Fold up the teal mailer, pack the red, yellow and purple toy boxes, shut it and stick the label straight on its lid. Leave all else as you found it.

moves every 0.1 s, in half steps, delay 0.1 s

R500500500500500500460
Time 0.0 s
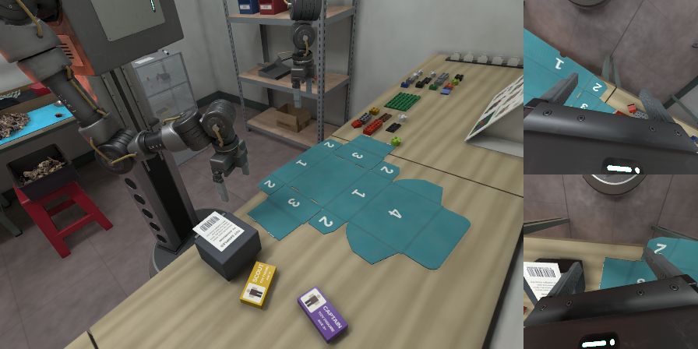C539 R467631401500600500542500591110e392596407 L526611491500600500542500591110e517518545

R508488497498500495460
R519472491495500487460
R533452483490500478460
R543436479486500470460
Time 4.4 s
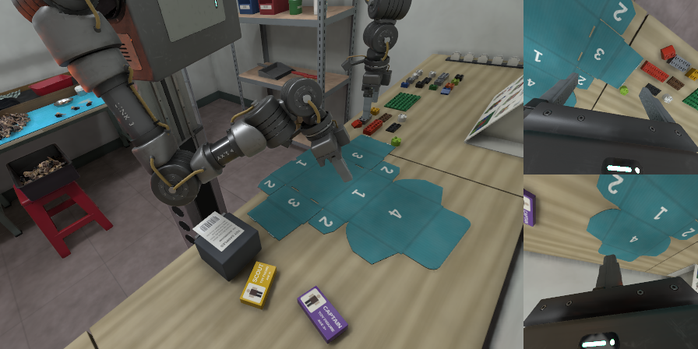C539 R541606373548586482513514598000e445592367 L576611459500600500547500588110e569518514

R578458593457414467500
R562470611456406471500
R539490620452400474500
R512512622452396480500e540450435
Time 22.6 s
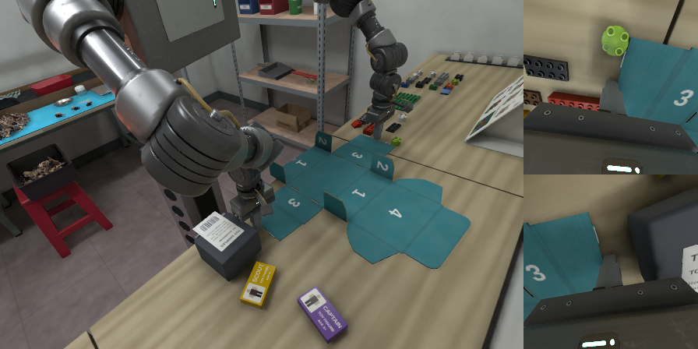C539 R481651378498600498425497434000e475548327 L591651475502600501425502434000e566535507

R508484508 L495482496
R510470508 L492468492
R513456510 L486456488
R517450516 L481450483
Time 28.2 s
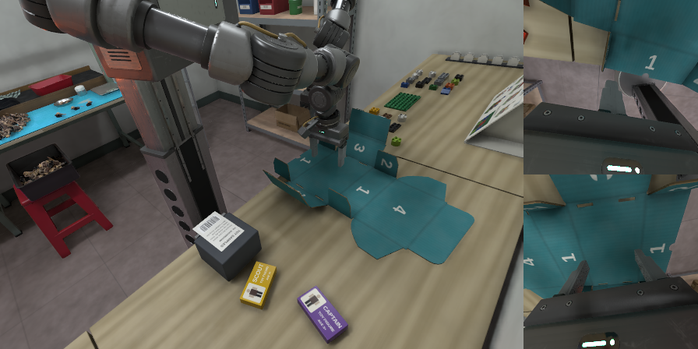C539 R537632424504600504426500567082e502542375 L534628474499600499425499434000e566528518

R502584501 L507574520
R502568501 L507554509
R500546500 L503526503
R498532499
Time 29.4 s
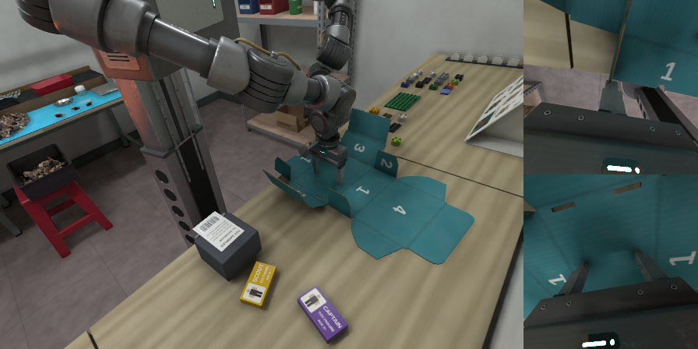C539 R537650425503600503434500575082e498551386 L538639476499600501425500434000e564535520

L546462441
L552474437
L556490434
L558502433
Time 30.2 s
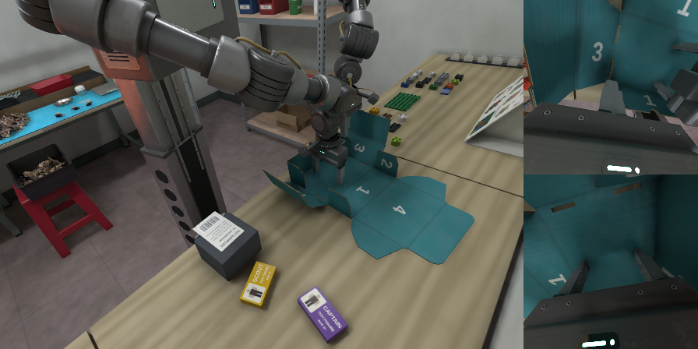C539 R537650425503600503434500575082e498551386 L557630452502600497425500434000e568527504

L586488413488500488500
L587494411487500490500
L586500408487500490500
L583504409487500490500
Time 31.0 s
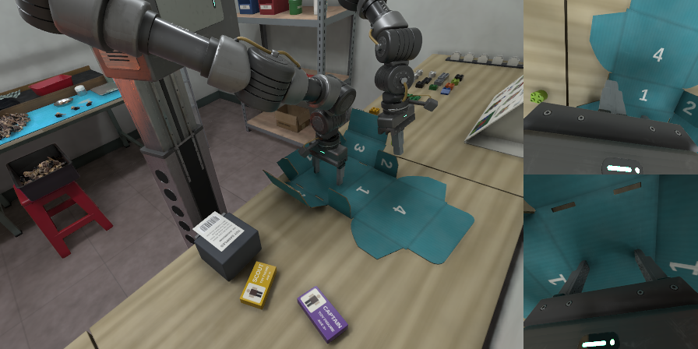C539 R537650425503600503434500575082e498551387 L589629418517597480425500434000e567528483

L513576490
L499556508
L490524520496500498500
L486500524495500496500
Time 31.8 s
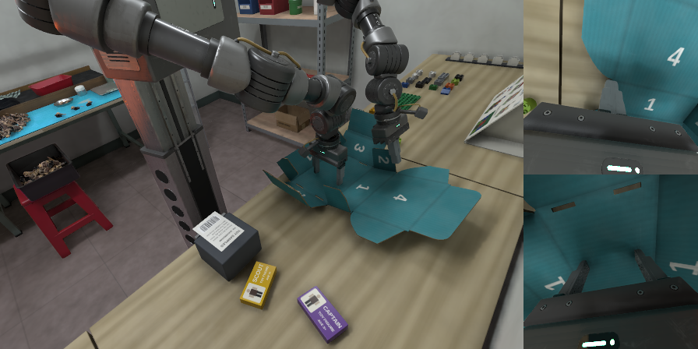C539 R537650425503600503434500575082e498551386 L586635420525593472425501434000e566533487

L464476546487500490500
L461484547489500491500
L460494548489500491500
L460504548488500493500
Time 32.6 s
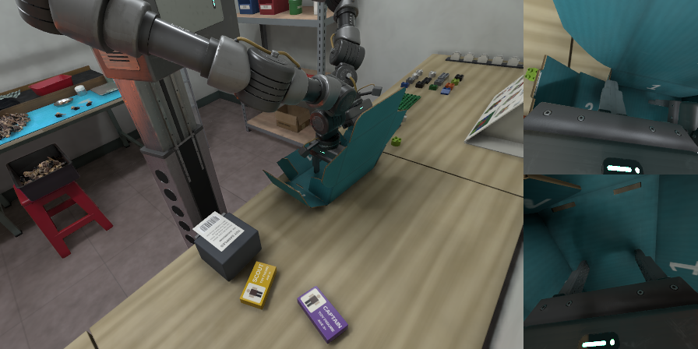C539 R537650425503600503434500575082e498551386 L572629436539581456425500434000e565535517

L495522511
hold
hold
R500504500
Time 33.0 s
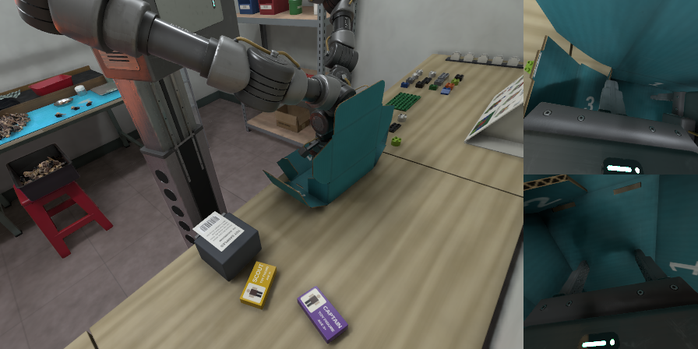C539 R537650425503600503434500575082e498551386 L570631438539580455425500434000e563537521

R499476502
R494434504500500500500
R489400506497502503500
R473392508496502505500e525444471 L503514499
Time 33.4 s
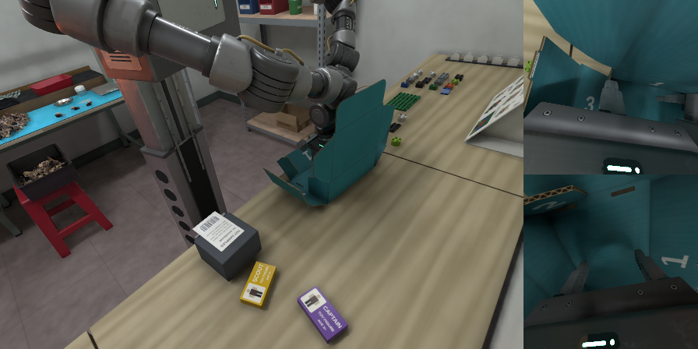C539 R536642426503600503434500575082e499549382 L570631439539581455425500434000e563536521

R456402506495502507518e525436471
R431436499496502505500e518444462
R404470492497502501500e513454460
R388496483497502501500e507466462
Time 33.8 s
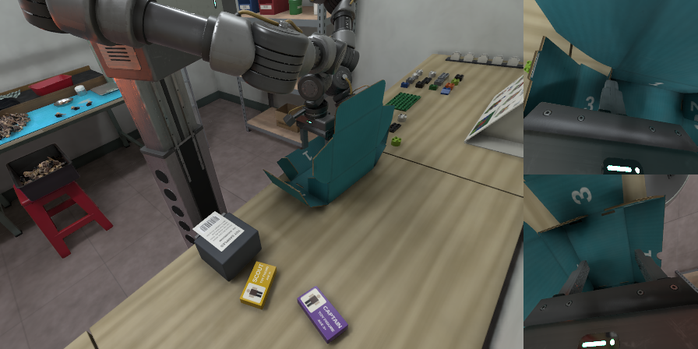C539 R526626427501600500436501577089e504538375 L570631439539581455424500434000e563536521

R393508481499504502500e504476474
R435524475e498496480
R484536470
R522528464
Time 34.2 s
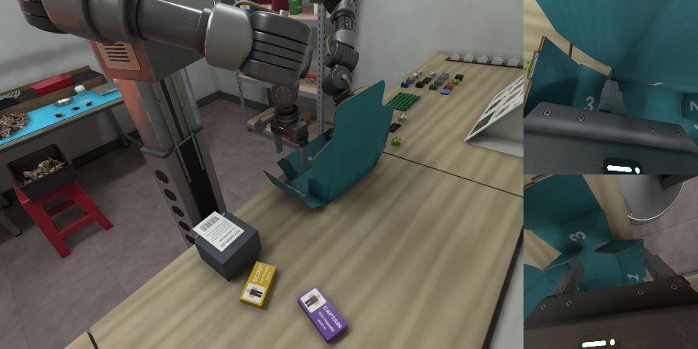C539 R509628423502600499437502578100e505533369 L570631438539581455425500434000e563536521

R534514460
R539506458
R541514454
R541524454
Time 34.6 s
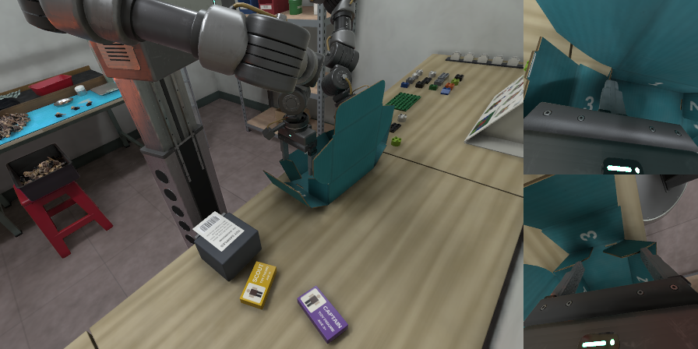C539 R514629416500600501437499578101e503534363 L570631438539580455425500434000e563536521

R536530456
R523532471493500495500
hold
hold
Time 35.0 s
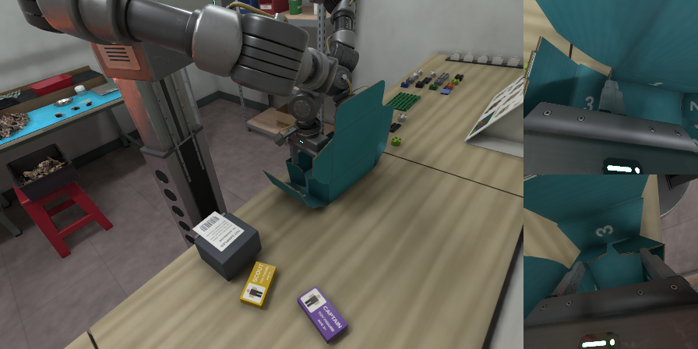C539 R520630410499600502437498578099e502533359 L570631438539581455425500434000e563537521

L504514500
hold
L504502500502500501540
R500524496 L505478504501500503540
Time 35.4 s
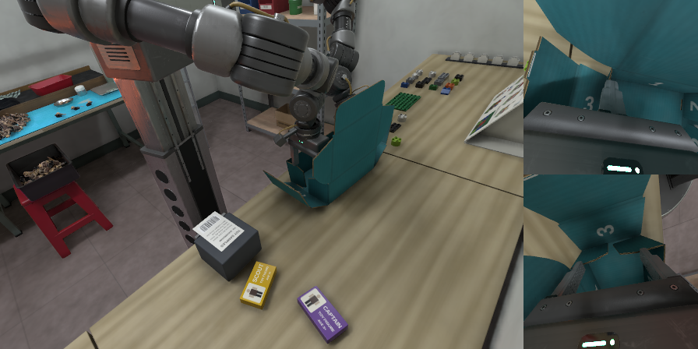C539 R520630410500600502437498578099e502533359 L570631438539581455425500434000e563537521

R502524496 L507452520501500507540e510452522
R500522496493498497500 L507434551505502515540
L509430573508504523531
L515432584510504528500
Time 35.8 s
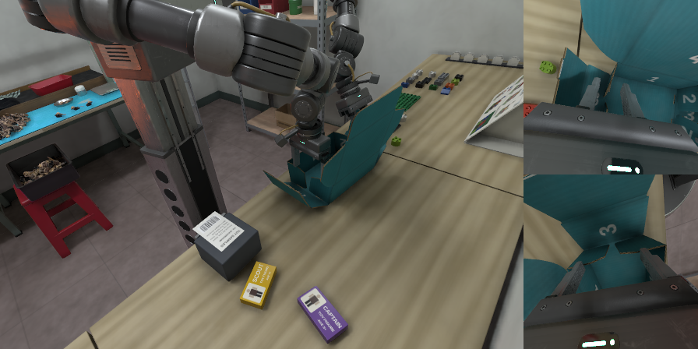C539 R521631409500600500437500577099e502532359 L571621445533584457424497435045e565529525

L530446584510504528500
L550468584510502528500
L565498579512502529500
L568528570512504529500
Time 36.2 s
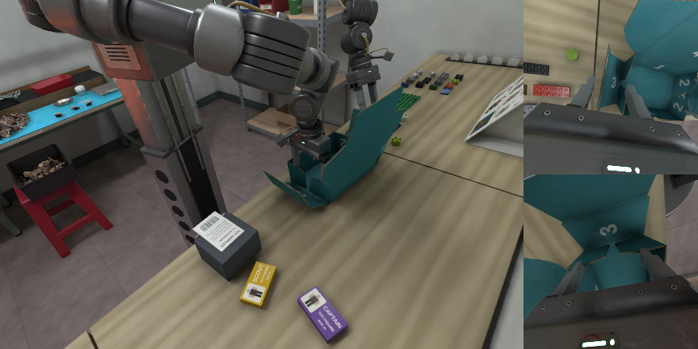C539 R521631409500600500436500577099e502532359 L578612461517591462424487436054e562514539

L553558548508504532500e514510467
L524582521503504534500
R496522500497500497464 L485578485492504536500
L445552455477502540500
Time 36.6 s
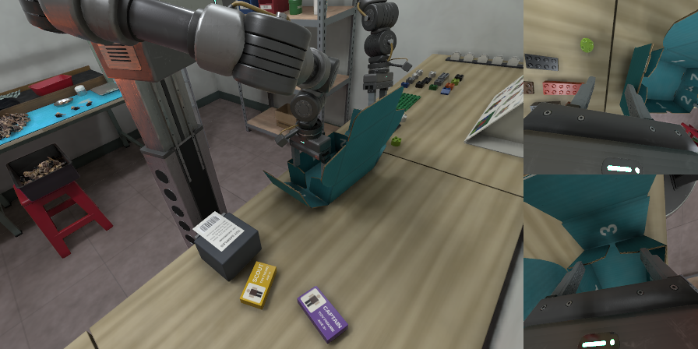C539 R521631409500600500436500577099e503532359 L585624469495594465427472437054e564516535

R496524500 L423524435468500541500
L413512427467500538500
R499518497 L421512430472500532500
L434518435477498525500
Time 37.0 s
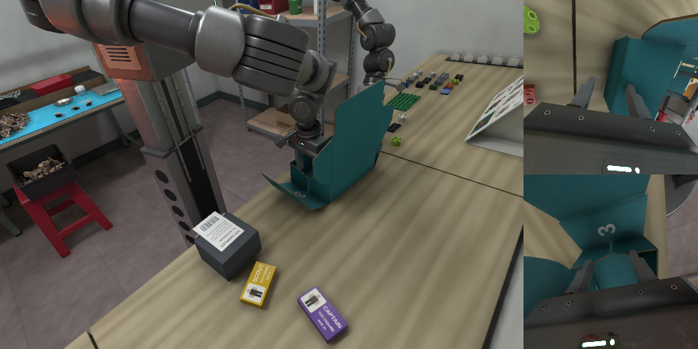C539 R521632409501600499436501577064e502533360 L571629457471580447438442447054e563527531

R500518494 L449522446484498513500
L463520459493496501500
L474516468506496485500
R500518494498500499500 L486518472521494465500
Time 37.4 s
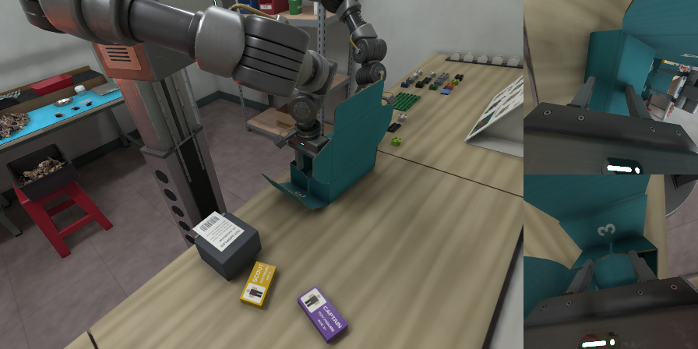C539 R521632410501600499436501577063e502533360 L561632448467572439444433451054e561535529

L495522476532494450500e514484471
L504526480537494442500
L509530484536496439500
L512536486532496440500
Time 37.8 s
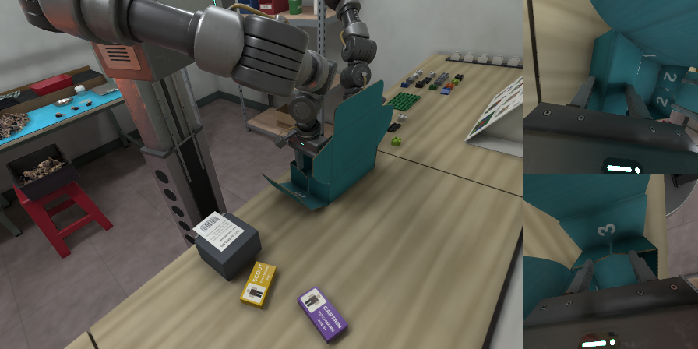C539 R521632410501600500436501577063e502533360 L560636444496590456429466438054e564533524

L519540495523498449500
L528542505515498465500
L530534510507498479460
L522522509502500490460
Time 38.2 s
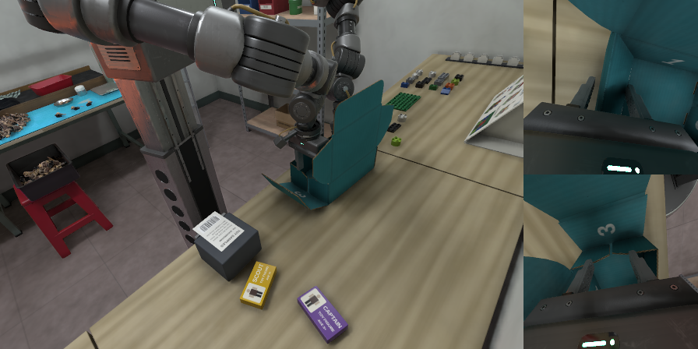C539 R521632410501600500436501577063e502533360 L563643443524592469424498435054e564538513

L513510505501500498460
L507504503500500500460
L507504503500500500466
hold
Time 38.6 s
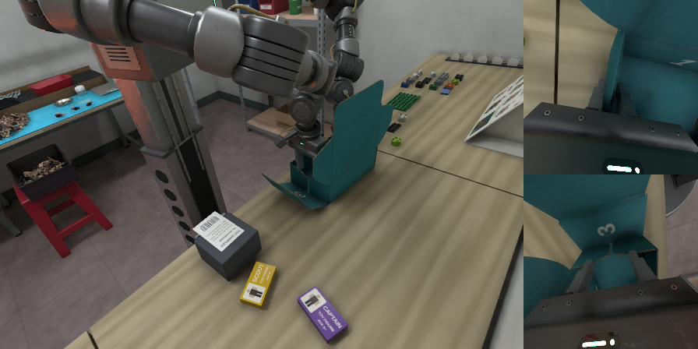C539 R521632410501600500437501577063e502533360 L565645444526591469424500435017e563540513

L504502500500500500500
hold
hold
hold
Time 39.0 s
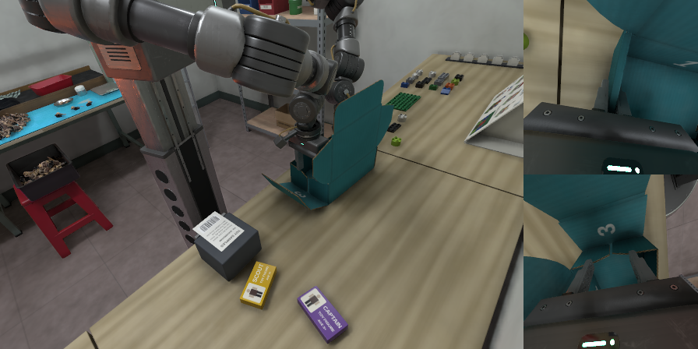C539 R521632410501600500437501577063e502533360 L565645445527591469425500434009e563540514

hold
hold
hold
hold
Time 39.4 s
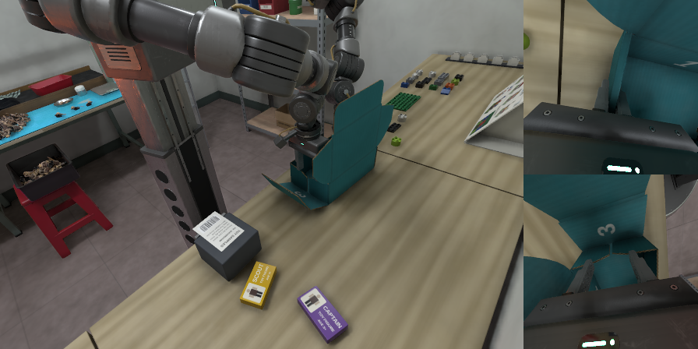C539 R521632410501600500437501577063e502533360 L566645445527591469425500434009e563540514

hold
hold
L502510496500502500508
L502520496
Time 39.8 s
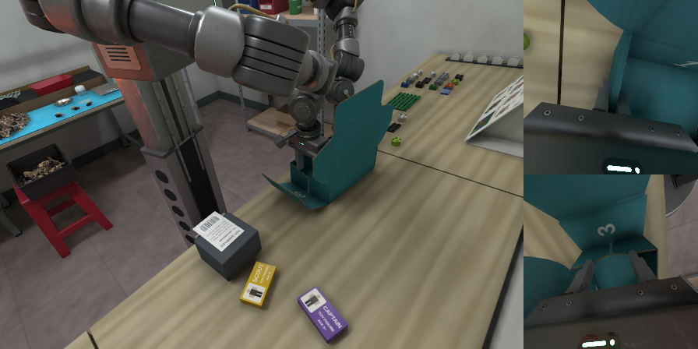C539 R521632410501600500437501577063e502533360 L566645445527591469425500434008e563540514

L502530496
L502536496500500500508
L502540496
L504542495
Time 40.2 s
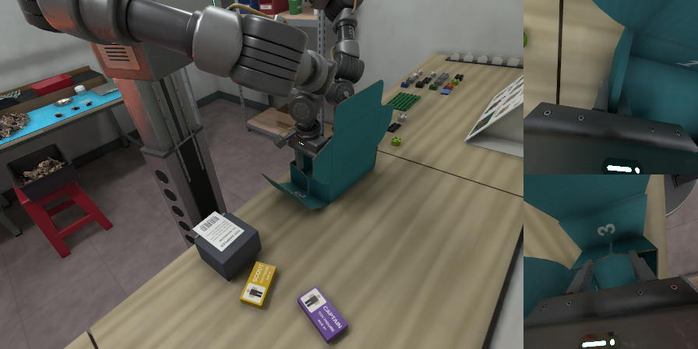C539 R521632410501600500437501577063e502533360 L565647445526592471425500434009e563541513

L505540493
L505536493493502495508
L506522492
L506508492
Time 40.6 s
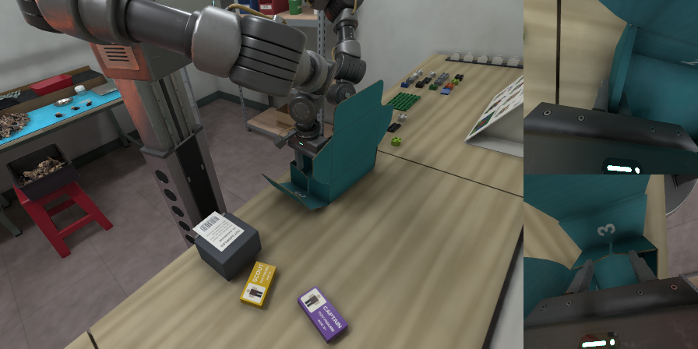C539 R521632410502600500437501577063e502534359 L565647445524593473425500434009e563541511

L506506492
L506506492
hold
hold
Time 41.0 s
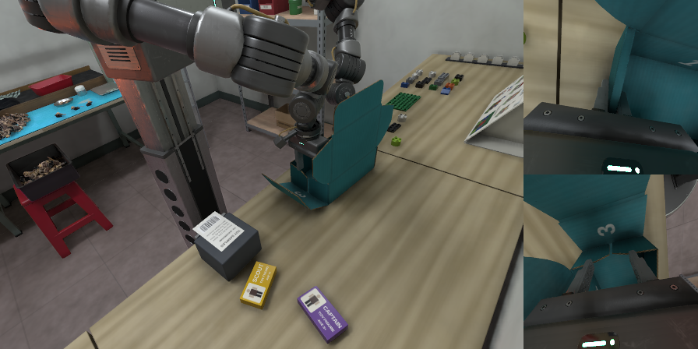C539 R521632410501600500437501577063e502533359 L565646445525593472425500434009e563541512

hold
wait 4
L505518493e496508498
L505526493
L505536493
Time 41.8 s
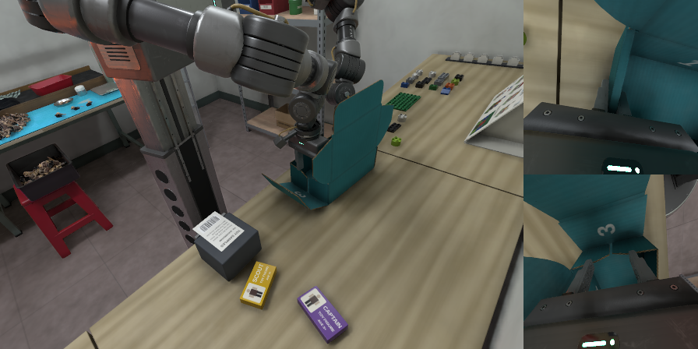C539 R521632410501600500437501577063e502533360 L565646445525592471425500434009e563541512

L505544493
L505544493
L506538492
L506522492
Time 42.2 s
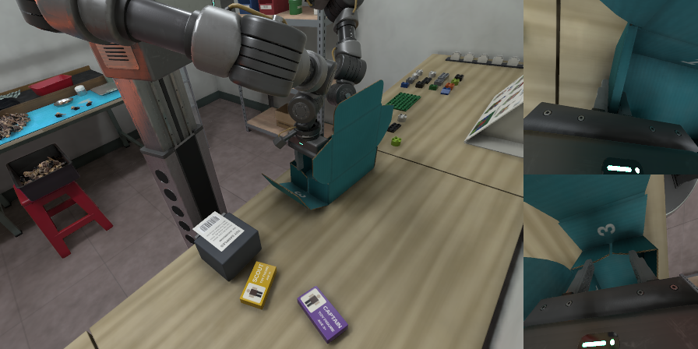C539 R521632409502600500437501577063e502533360 L565648445524594474425500434010e563541510

L506506490
L508502490
hold
hold
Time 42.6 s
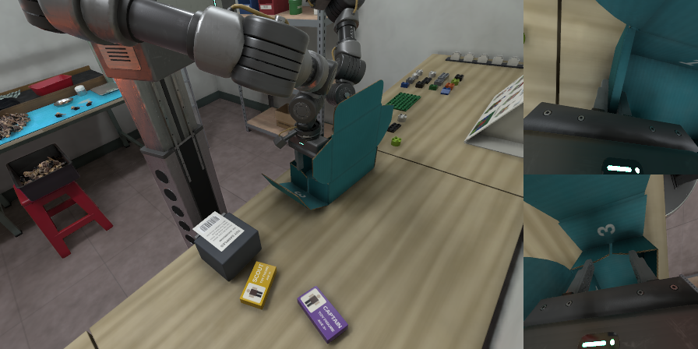C539 R521632409501600500437501577063e502533359 L565647445525593472425500434010e563541511

hold
R501494492
R495470491496494498491e506474492
R476448486493470495500e509454484
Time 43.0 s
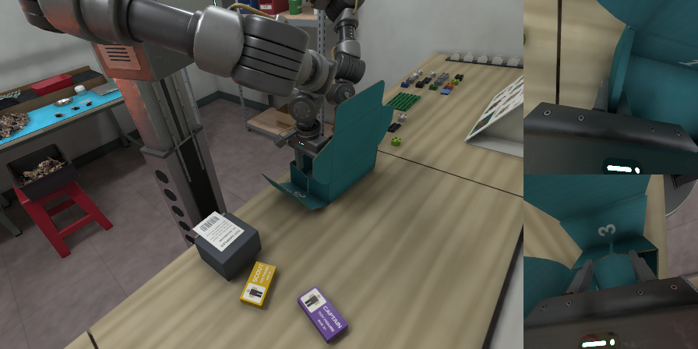C539 R521631409501600500437501577063e502533359 L565647445525592471425500434010e563541512

R453436483490446492500e511438483
R439438475489432491500
R435446469487426490500
R435464460487426490500
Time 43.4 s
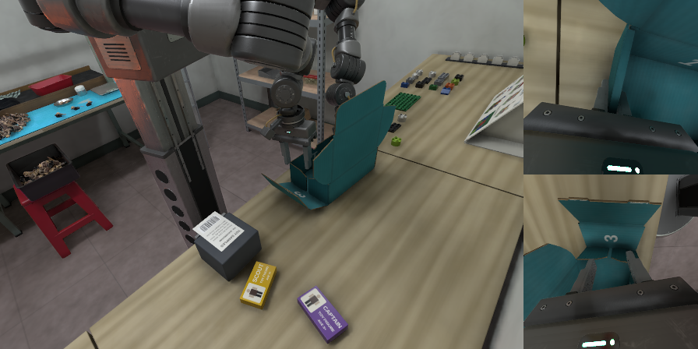C539 R511618405508600495414510549054e504523356 L566647444525592471424500435009e563541512

R433480448487426490500
R433494442489428491500
R434504435489428491500
R442520441489428491500
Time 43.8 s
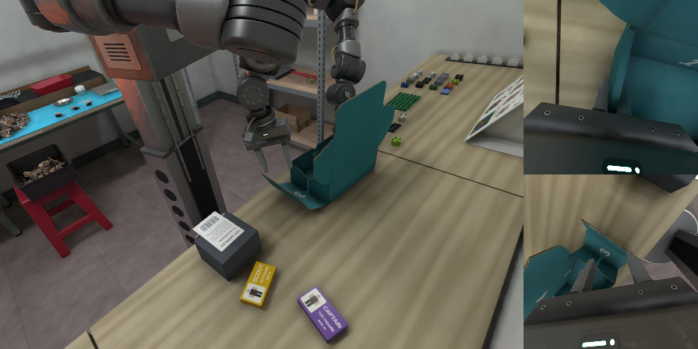C539 R498614395519598493402519499054e503518350 L566647444525592471424500435009e563541512

R451534451489428491500
R467552469489432491500e449564440
R485564485489436489500e435576434
R513558510498450484500e418576427
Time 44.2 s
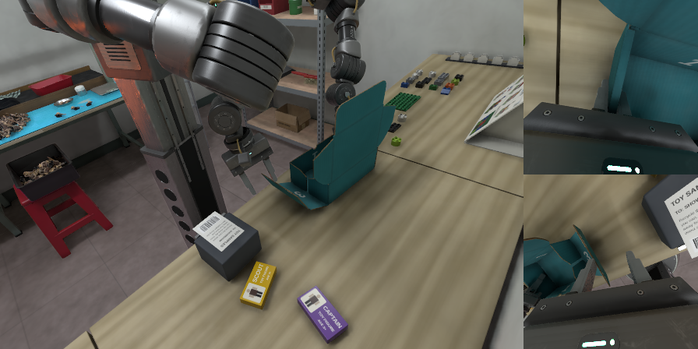C539 R489622386528596497415524453054e495527338 L566647444525592471424500435009e563540512

R544540536510470476500e404574423
R570516555519488471500e410566436
R581500566524496469500e421560456
R591496577529498467500e416574473 L502510496
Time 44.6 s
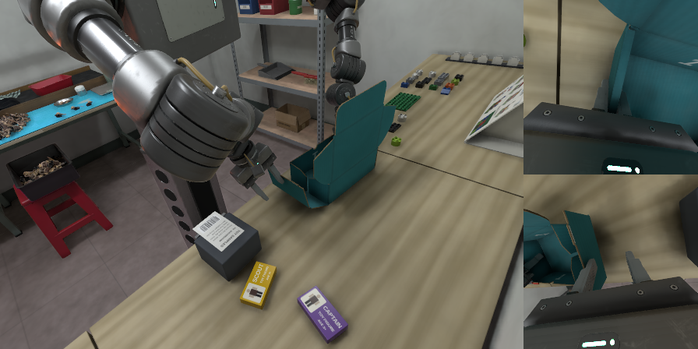C539 R497629393542590510430539440054e479541325 L566647445525592471424501435010e563540512

R592500575530500465500e422584494
R588508565526502468500e447580517
R578512552519502471500e479562535
R565514542510502480500e505540541
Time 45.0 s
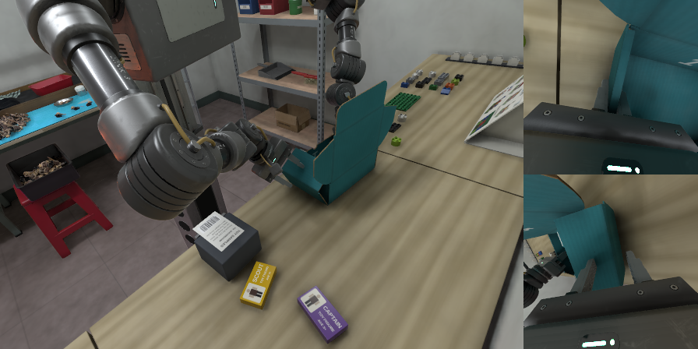C539 R513630407560577524441562449054e466555323 L566647445525592471424501435009e563540512

R551514534501504492500
R538514522491504507500
R523514512480504518500
R516512502474504522500
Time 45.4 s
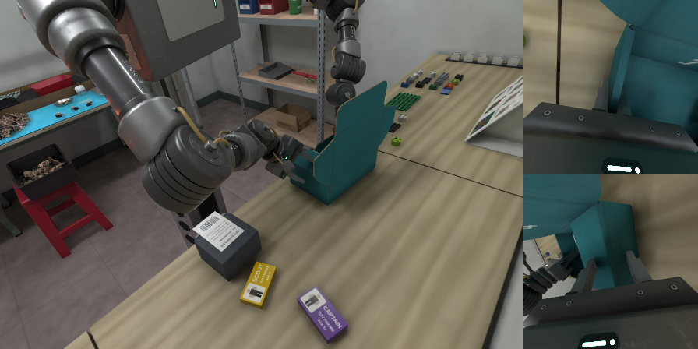C539 R521632413562576521441563449054e469560331 L566647444525592471424500435009e563540512

R513510501473504523500
R512514496472504525500e530532580
R510516496470504526500e546522597
R511516494467504527500e563504609
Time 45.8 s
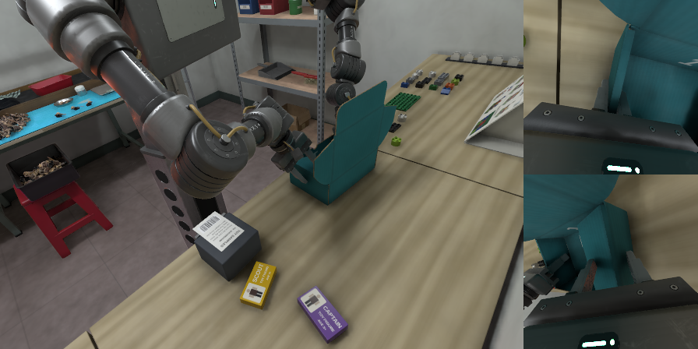C539 R523635413550586505432543440054e474564342 L566647444525592471424501435009e563540512

R511522494461504531500e580480625
R508532490455502535500e597446642
R501536483458504528500e582440621
R493536471467504517460e547460580
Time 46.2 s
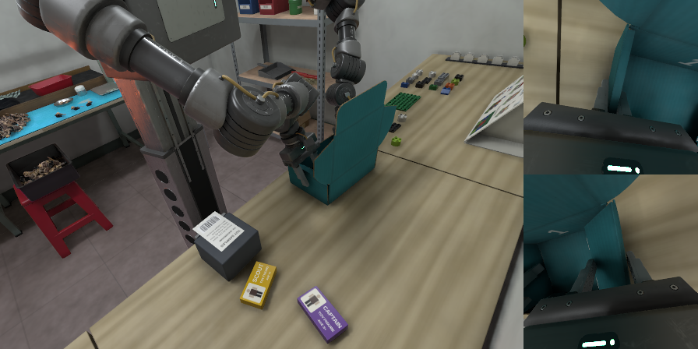C539 R524639412534593484426516434054e488561364 L566647444525592471424501435009e563540512

R488528471482502508460e520482536
R491518481492500503460e510488513
R495508491499500502460e507488503
R496504494499500502467e506490502 L504510502
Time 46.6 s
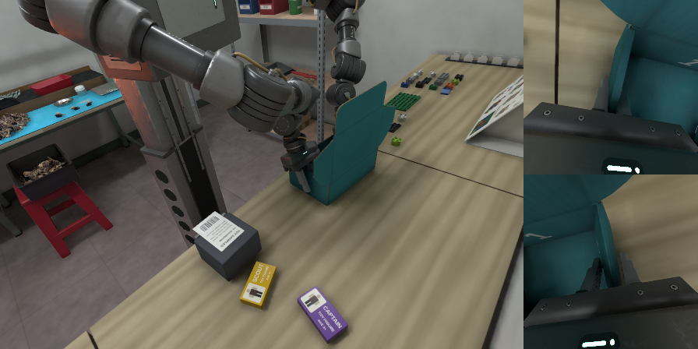C539 R523644408527591470425501434033e495555375 L565647444525592471424500435010e563541512

Re504494502
hold
hold
hold
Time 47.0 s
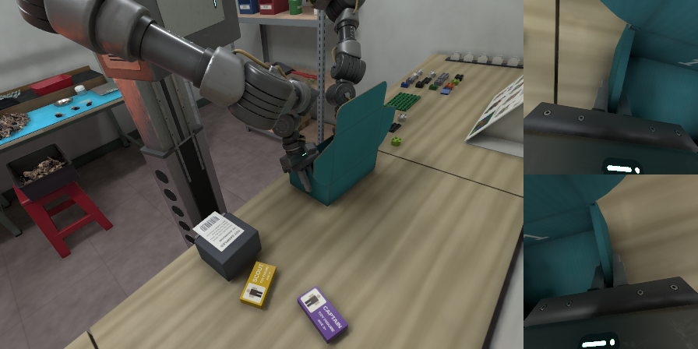C539 R522645406527591469425500434009e496554374 L565647444525592471425500434009e563541511

hold
hold
hold
hold
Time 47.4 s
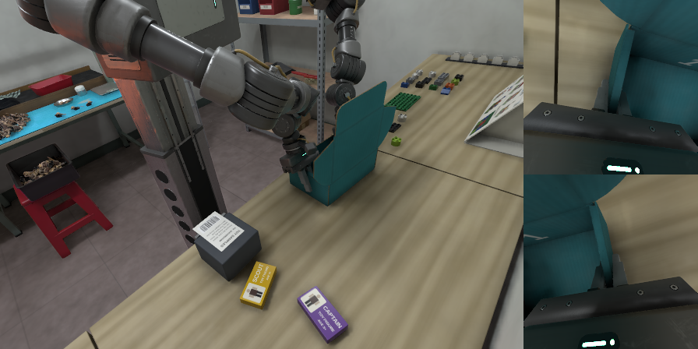C539 R522645406527591469425500434008e496554374 L565647444525592471425500434009e563541511

hold
hold
R504510502500500500508
R503518499
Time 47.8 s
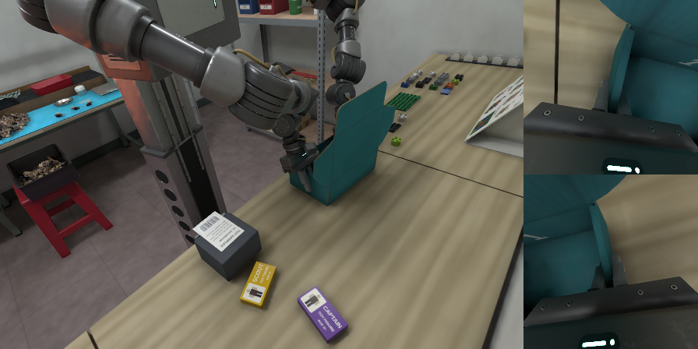C539 R522645406527591469425500434008e496554375 L565647444525592471425500434009e563541512

R501528498
R501532498
R503538497
R504542495
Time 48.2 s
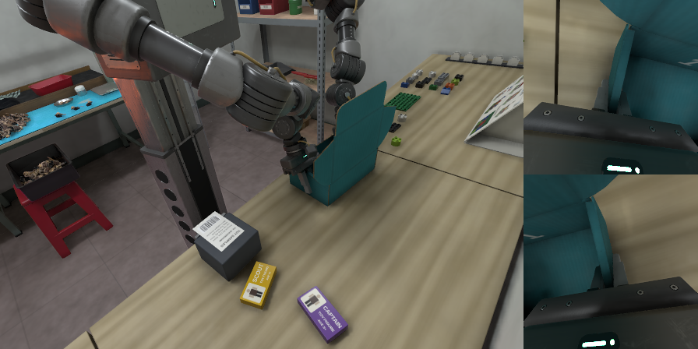C539 R522647407525593471424500434010e495554374 L565647444525592471425500434009e563541511

R504538495494500493508
R506532492
R506516492
R506502492
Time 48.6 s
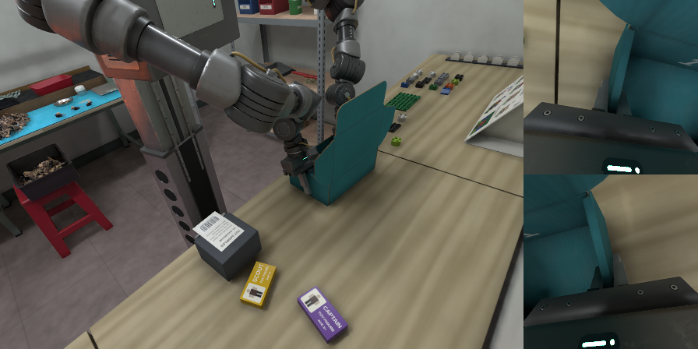C539 R521648407523594474425500434010e495554372 L565647444525592471425500434009e563541511

R506500492489500491500
R505502493
hold
hold
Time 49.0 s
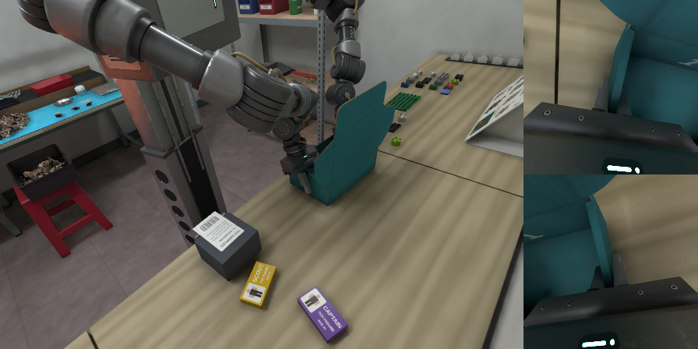C539 R522647407526592471425500434010e495555373 L565647444525592471425500434009e563541512

R503502497495500496505 L503506499497500497505
R502498494 L500500496
R505494483496496498500 L498496488495496496500
R508490464498490499500 L491492479496490498500
